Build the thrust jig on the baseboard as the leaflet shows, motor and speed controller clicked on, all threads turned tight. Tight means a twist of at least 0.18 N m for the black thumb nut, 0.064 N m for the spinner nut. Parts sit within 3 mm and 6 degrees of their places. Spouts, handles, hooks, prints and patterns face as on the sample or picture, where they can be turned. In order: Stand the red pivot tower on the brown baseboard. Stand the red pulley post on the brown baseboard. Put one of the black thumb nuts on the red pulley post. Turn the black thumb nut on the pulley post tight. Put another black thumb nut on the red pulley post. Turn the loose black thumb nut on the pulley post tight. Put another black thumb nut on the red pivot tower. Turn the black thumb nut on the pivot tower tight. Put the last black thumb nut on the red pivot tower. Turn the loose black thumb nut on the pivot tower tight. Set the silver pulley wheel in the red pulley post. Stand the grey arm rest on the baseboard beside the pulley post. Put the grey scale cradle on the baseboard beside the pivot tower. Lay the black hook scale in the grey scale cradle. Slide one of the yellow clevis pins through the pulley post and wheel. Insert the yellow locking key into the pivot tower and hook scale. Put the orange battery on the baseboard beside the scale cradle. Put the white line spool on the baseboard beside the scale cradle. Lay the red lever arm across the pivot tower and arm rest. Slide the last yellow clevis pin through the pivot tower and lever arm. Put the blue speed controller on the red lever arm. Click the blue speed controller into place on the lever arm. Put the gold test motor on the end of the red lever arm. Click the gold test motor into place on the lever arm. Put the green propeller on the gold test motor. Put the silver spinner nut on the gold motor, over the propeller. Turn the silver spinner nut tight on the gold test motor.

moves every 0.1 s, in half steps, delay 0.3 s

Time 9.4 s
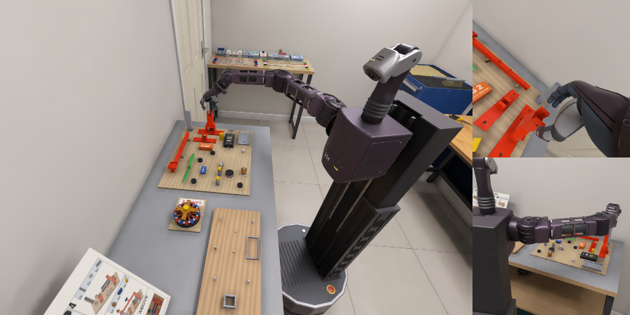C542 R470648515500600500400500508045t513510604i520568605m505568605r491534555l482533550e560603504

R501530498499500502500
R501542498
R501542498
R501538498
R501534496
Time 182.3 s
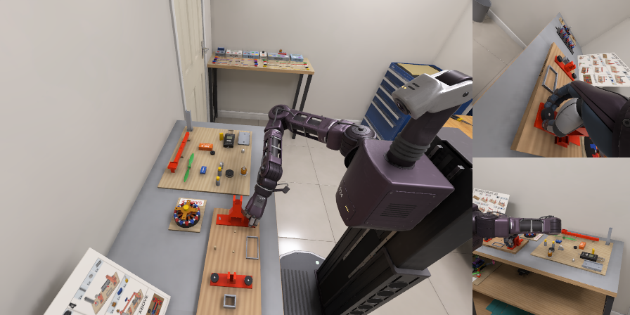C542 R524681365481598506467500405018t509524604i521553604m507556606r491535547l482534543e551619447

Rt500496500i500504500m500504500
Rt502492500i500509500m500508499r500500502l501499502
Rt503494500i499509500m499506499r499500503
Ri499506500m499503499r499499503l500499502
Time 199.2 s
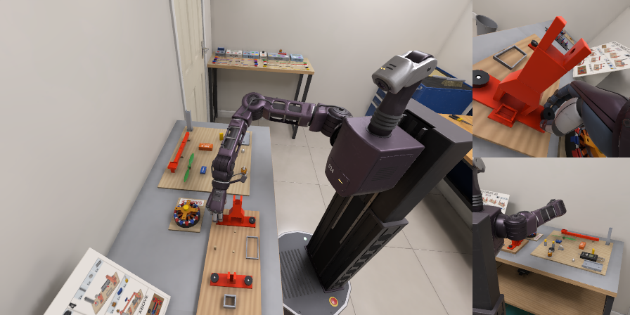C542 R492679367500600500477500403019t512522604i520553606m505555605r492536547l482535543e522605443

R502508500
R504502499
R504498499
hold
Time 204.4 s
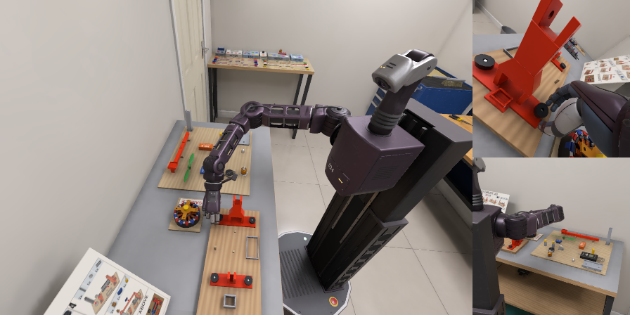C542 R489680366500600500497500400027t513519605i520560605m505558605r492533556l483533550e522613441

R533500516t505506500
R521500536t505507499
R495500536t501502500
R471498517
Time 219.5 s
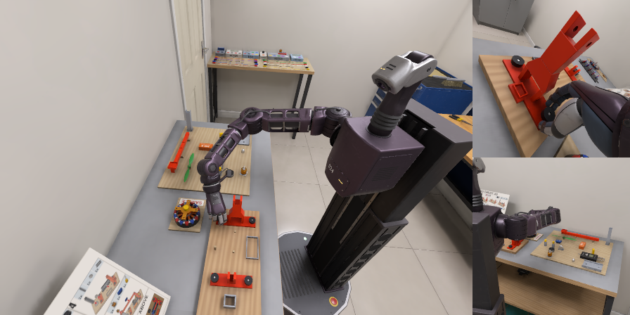C542 R492681367500600500535500406027t513520604i520559605m505559605r492533556l483533550e521617437

R502498500500532500500t501512497i499493498m500492497r500500498l500500498
R502498500500542500500t502516495i498491497m499490497
R502498500500544500500t502517494i498489497m499489496r500500497l500500498
R502498500500544500500t503519493i498489497m499489496l500500498
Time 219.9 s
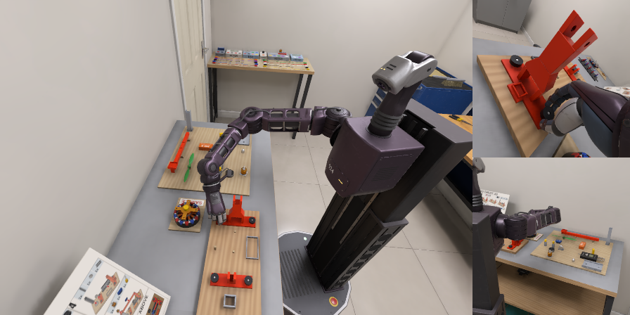C542 R492681367500600500531500405022t513523604i520557606m505557605r492533556l483533550e521616437

R501498498500544502500t503521492i498487496m500487495r500500498e500462510
R500498500499544502500r500500498l501500498
R500498500498544500500r500500498
R500498500500546500500t505521492i498488496r500500498l500500498e497452486
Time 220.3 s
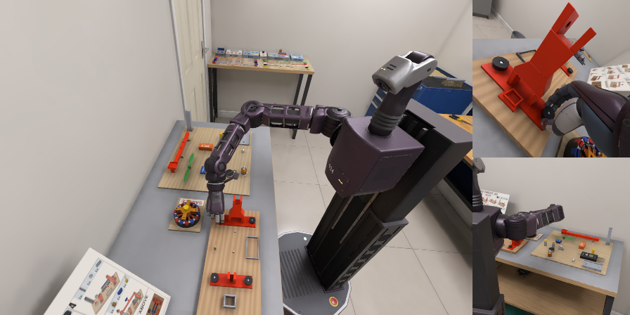C542 R492681367500600501503501400018t512525604i520556605m505556605r492533553l482533548e522612442

R500498500502546500500e500458490
R502500500500544500500r499500498l500500498e500496502
R502498500500540500500
R500498500500528500500
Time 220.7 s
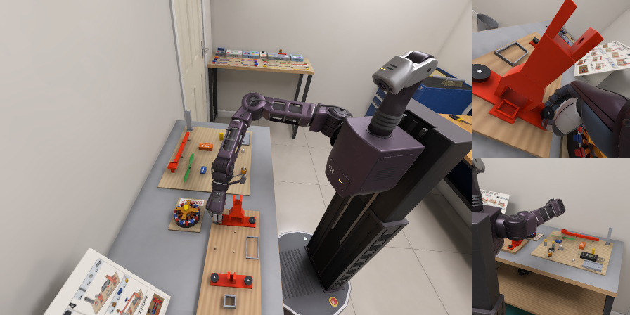C542 R492681367500600500474500404018t510525604i520556605m506556605r492533551l483533546e521603441

R500498500500514502500t508521492r500501499l500501499
hold
hold
Rt510521492i497488496r500501499l500501499
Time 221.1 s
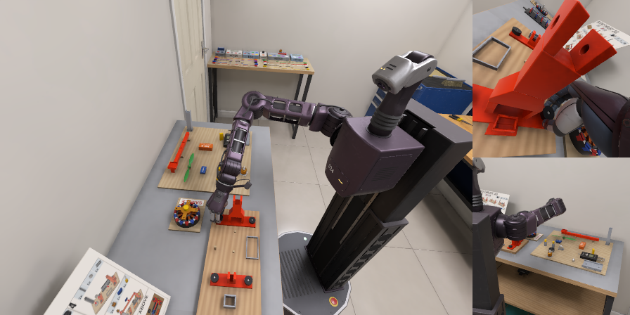C542 R492681367500600500450500413017t509525603i521555605m506556605r492533549l482533544e522603443

Rt505511497i498494498m499494498
Rt499500500i500499500m500500501r500499500l500499500
Rt499498500i500502500m500502500r500499501l500499501
Rt499496500i500504500m501504500
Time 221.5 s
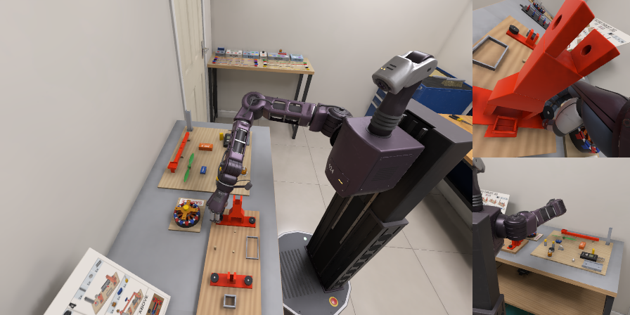C542 R492681367499600500449500414017t510525604i521555605m506555605r492534548l482534543e522604443

Rt501492500i500507500m500507499r500500501l500500501
Rt502493501i499507500r500501504l501499503
Rt503495501i499502500m500503500r500500504
Rl501499504
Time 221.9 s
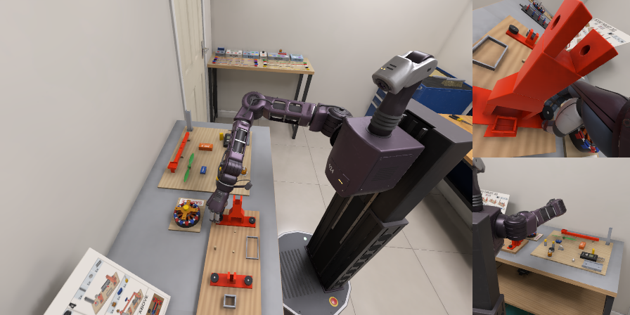C542 R492681368499600500449500414023t509523604i521558605m505558606r492533548l482534544e522604443

Rt502500500r500500502l500500503
Rr500500502
hold
Rr500500502l500500501
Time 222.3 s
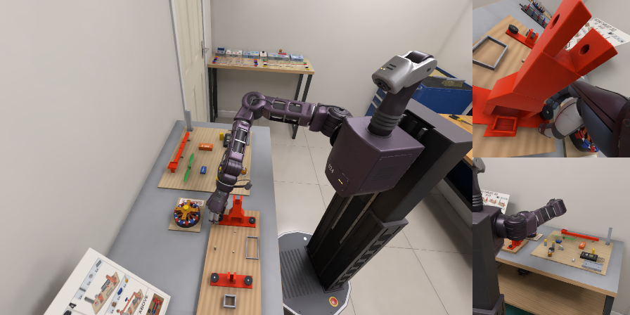C542 R492681368499600500449500414035t511516605i520563605m506563605r492534552l482533547e522604443

Rl500500501
Rt500501500m500499500
Rt500506499i500497500m500497499
R501500498500498500500t500501500i500499500m500499500
R501500498500486500500t500505499i500498499m500497499
R502498500502472500500t500498500i500499500m499500500e498488490
R502498500500464500500e499498496
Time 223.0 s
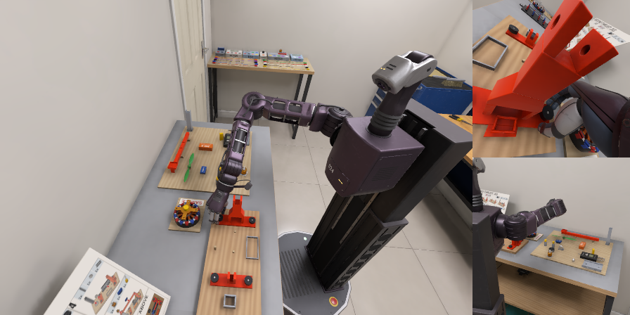C542 R492681368499600500449500414031t512518604i520562605m506562605r492534555l482533550e522604443

R501500498500462500500i500500501m500501501
R501500498500462500500
R501498498500462500500
R504498499500462500500
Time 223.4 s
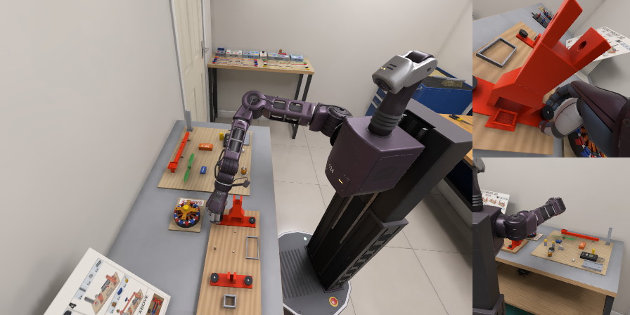C542 R492681368500600501462501407029t512519604i520560605m505560605r492534555l482533550e521603442

R502498500500462500500
R502500500500462500500
R501500498500462500500
R503500497500462502500
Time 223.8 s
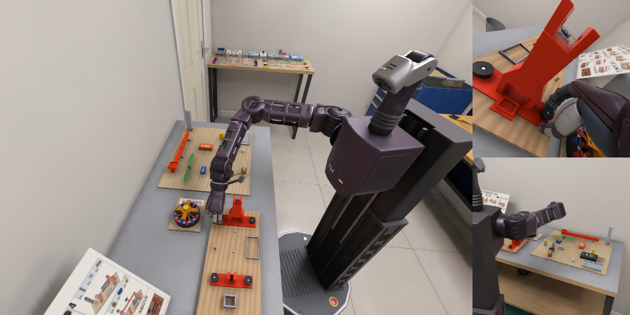C542 R492681367500600500487500401030t512518604i520560606m505561606r492534555l482533550e522609443

R503498497500464502500
R503498497500464500500
R503498497500464500500
R502500500500476500500
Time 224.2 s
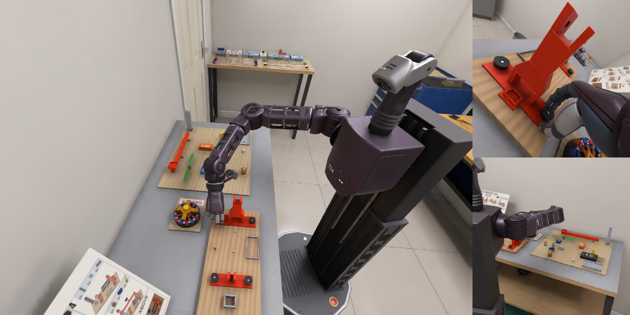C542 R492681367500600500512500401030t512518604i520560606m505561606r492534555l482533550e522615441

R502500500
hold
hold
hold
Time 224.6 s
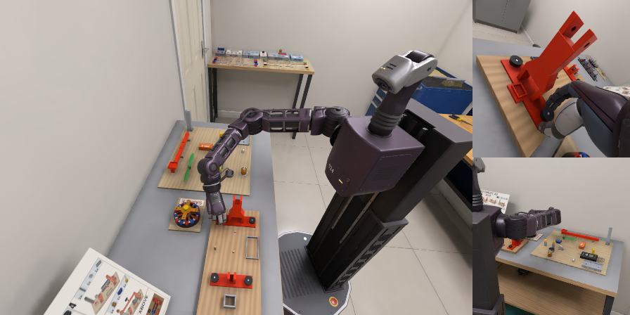C542 R492681367500600500534500406030t512518604i520560606m505561606r492534555l482533550e521618437

Rt500505501i500494500m500494500
Rt500510501
Rt500507500i500493499m500494499
R502498500500502500500t500506499i500499499m500499499
R502498500500516500500t501507498i499495499m500496499e501488512
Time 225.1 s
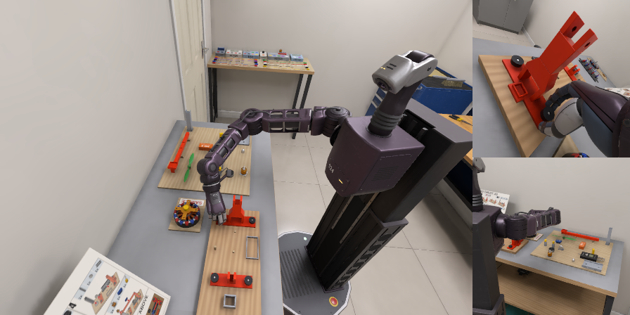C542 R492681367500600500535500406026t512520605i520558606m505558606r492534555l482533550e521619437

R502498500500532500500t502516495i499490498m500491497r500500498l500500498
R502498500500542500500t503524491i498485496m499486495l501500498
R502498500500544500500t504525490i498485495m499486494r500500497
R500498498500544500500l501501498
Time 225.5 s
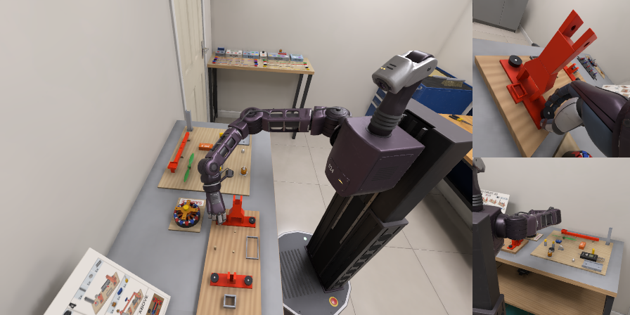C542 R492681367500600500528500404020t512524605i520557606m506557606r492534555l482533550e521618438

R500498498500544500500t507524490r500500498e501464514
R500498498500544502500t509524490r500500498l500500498
R500498500500544502500r500500498l500500498
R500498500500544500500
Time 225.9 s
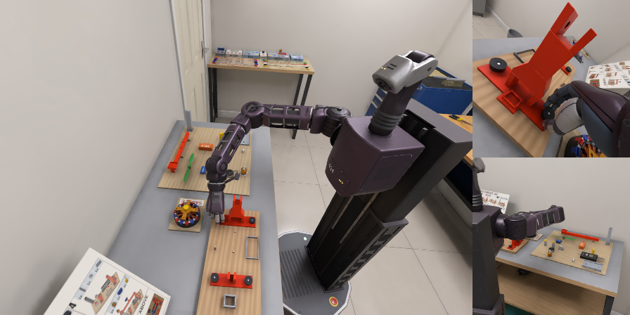C542 R492681367500600500499500400017t508525604i522554606m505556605r492534552l483533547e522614443

R502498500500544500500t511524491i496486495r500500498l500500498e499462494
R502498500500544500500e501496506
R502498500500542500500t513524491r499501498l500501499
R500498500500530500500
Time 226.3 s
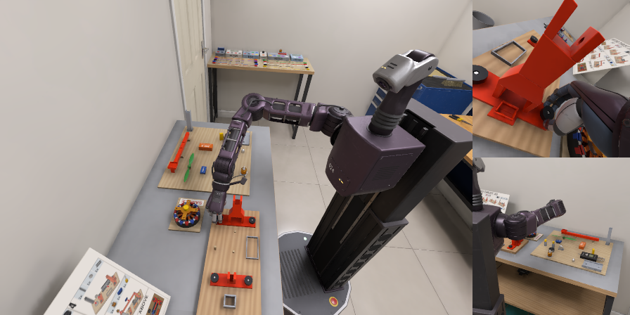C542 R492681367500600500471500404016t507526604i522554606m505555605r492534550l482533545e522605443

Rt513524490m499486494l500501499
hold
Rt513525490i496486495r500501499l500501499
hold
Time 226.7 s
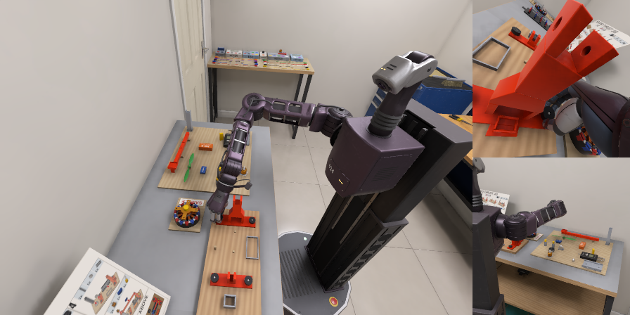C542 R492681367500600500450500413017t508526604i522554605m505556605r491534548l482534544e522606444

Rt507513496i497493498m500493497
Rt499500500i501500500m500499500r500499501l500499500
Rt499498500i500502500m500502500
Rt500496500i500504500m500504500
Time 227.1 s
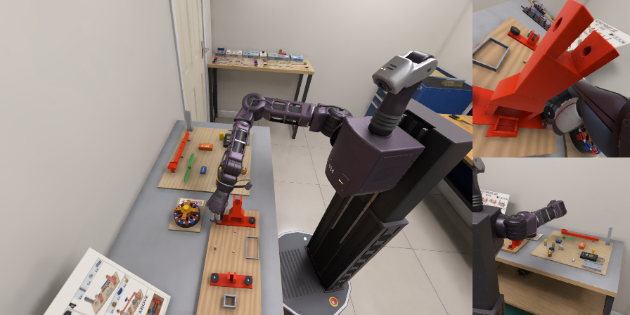C542 R492681367500600500450500413017t510525604i522554605m505556605r491535547l482535543e522606444

Rt502491500i500508500m500509500r500500502l500500501
Rt503492500i499508500m500506500l501499502
Rt503495500i498505500m500502500r500500504l501499505
Rt502499500i498501500
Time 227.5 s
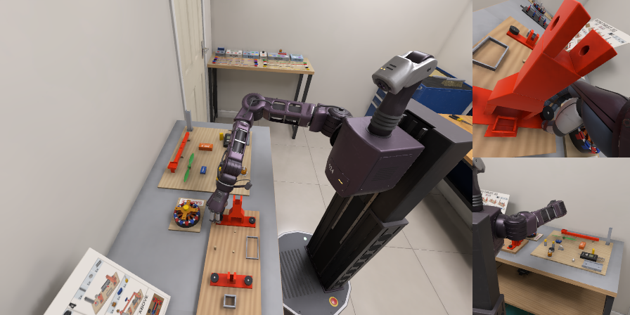C542 R492681368500600500449500414024t509522604i522558606m505559606r492534548l481534543e522606444

hold
Rr500500502l500499502
Rl500500501
Ri500499500r500500502l500500502
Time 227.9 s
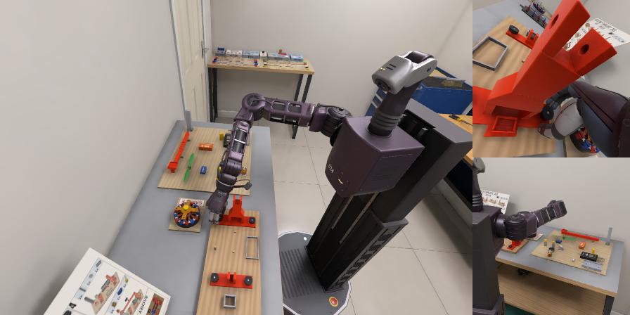C542 R492681368500600500449500414035t512516604i520563606m505563606r492534552l482533548e522606444

Rr500500502
R502496500t500497500i500503500m500503500
R501482504
R501466512500498500500
R502456541500490500500
R503458569500484500500
R505460594500480500500
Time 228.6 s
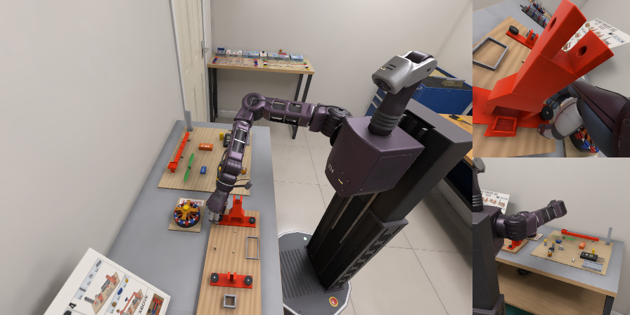C542 R492680368500600500449500414038t512514604i520565606m505565606r492534555l482533550e522605444

R507464603500478500500
R510470607500476500500
R508476607500476500500
R507484610502478500500
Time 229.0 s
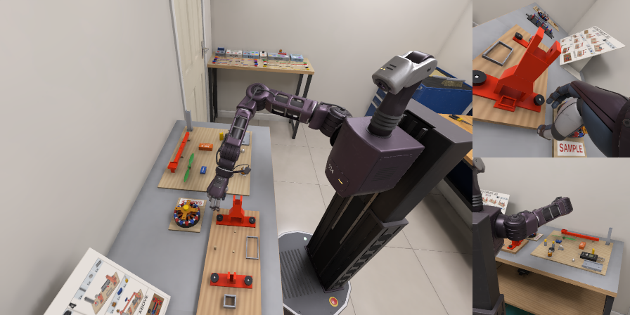C542 R492672380500600500457500410040t512513604i520566606m505566606r492534555l482533550e527599455

R503490611502480500500e555518563
R501498611502482500500e550516551
R499502610500484500500e546514542
R495508613500486500500
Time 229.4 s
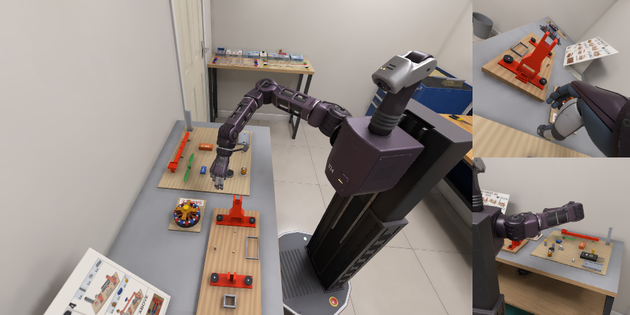C542 R493667401500600500471500404040t512513604i520566606m505566606r492534555l482533550e538602472

R493512611502486500500
R489520606502488500500
R489526598502490500500
R493536570502492501500
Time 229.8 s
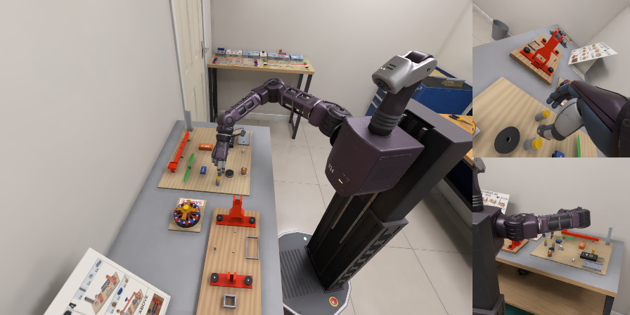C542 R493667424500600499482499402040t512513604i520566606m505566606r492534555l482533550e548605482

R497538538
R499528513
R500510502500500500500
hold
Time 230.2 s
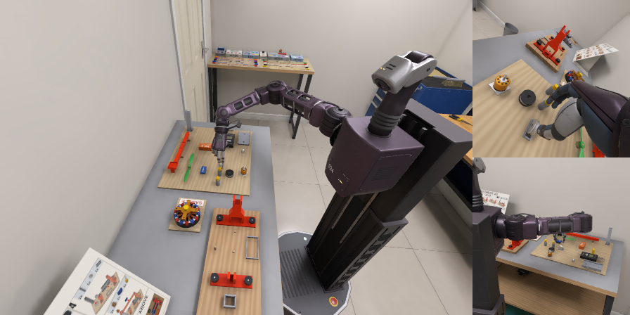C542 R491672443500600500489500401040t512513604i520566606m505566606r492534555l482533550e551608484

R501498498
hold
hold
hold
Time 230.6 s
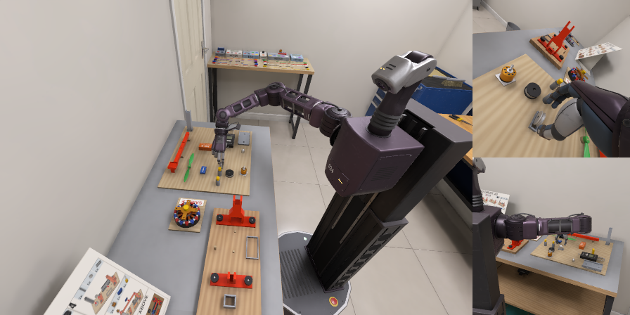C542 R490676445500600500490500401040t512513604i520566606m505566606r492534555l482533550e550610483

R500510498
R498520500
R498528500
R500528500e490504492
R501526498e490506492
R501522498
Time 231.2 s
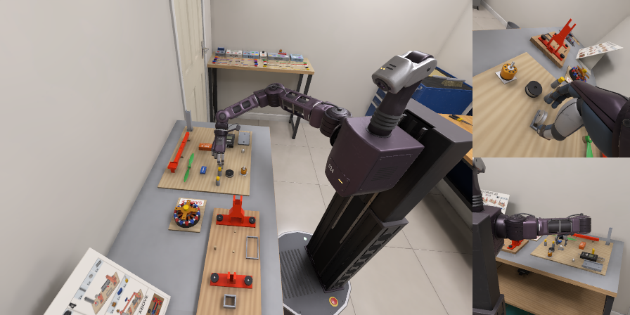C542 R490679445500600500489500401040t512513604i520566606m505566606r492534555l482533550e550611483

R502516500
R502506500500498500500
hold
R501498498
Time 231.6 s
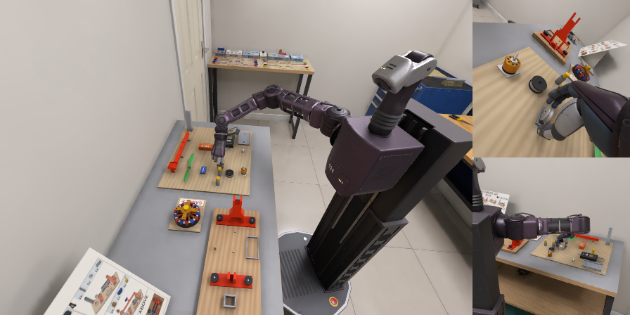C542 R490684445500600500489500401040t512513604i520566606m505566606r492534555l482533550e548612482

hold
Rt501506500i500494500m500494500
hold
Ri500494499m500494499
Rt500504500i500495500m500495500
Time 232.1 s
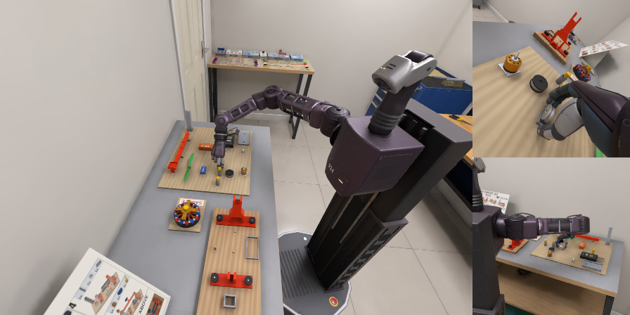C542 R490684445500600500490500400040t512513604i520566606m505566606r492534555l482533550e548613481

Rt500504500
Rm500498499
Rt500507498i499497499m500497498r500500498l500500498
Rt500508498i499496498l501500498
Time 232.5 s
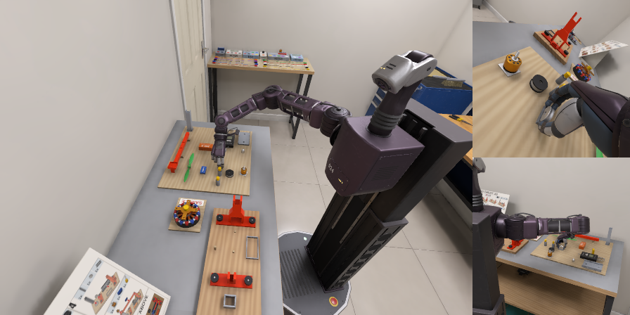C542 R490684445500600500490500400027t513519604i520559606m505559606r492534555l482533550e548613481

Rt501510498i499494498m500495499r500500497
Ri499494499l501501498
Rr500500498
Rm500495499r500500498l500500498
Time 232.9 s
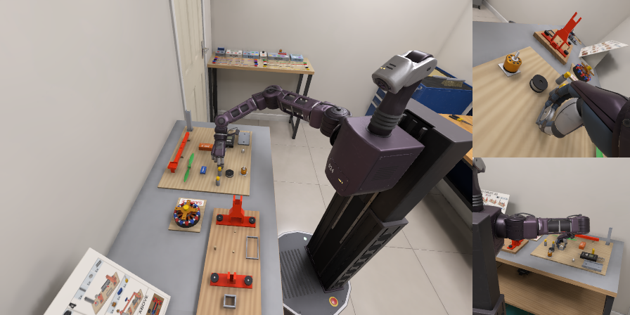C542 R490684445500600500490500400025t513520604i520558605m505558605r492534554l482533548e548613481

Rr500500498l500500498
R501494498
R501478498r500500498l500500498
R500456494
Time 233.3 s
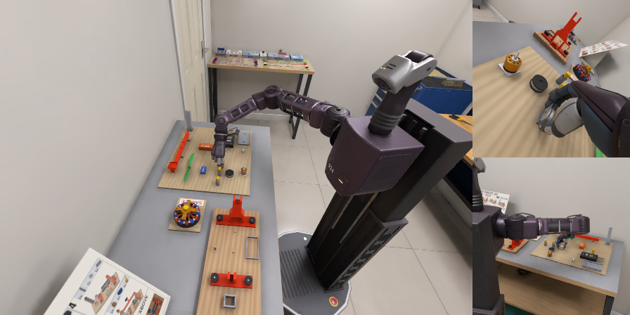C542 R490684445500600500490500400025t513520604i520557605m505558605r492534551l482534546e548613481

R494438477
R488428453t500509498r500501498l500501499
R483434424500498500500e475474482
R481444402e464474472
